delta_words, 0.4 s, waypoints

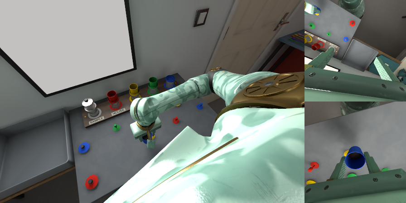R -24 538 224, -1 100 0, -89 0 -45, 48. L -342 160 89, 0 100 0, -75 0 -66, 110. Base. Head -41 52. Camera 631, 0 79 61, 100 0 0

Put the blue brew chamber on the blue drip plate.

R right 51 up 25 away 142 tipaway 0 close 10 L right 0 B500500500 E501500
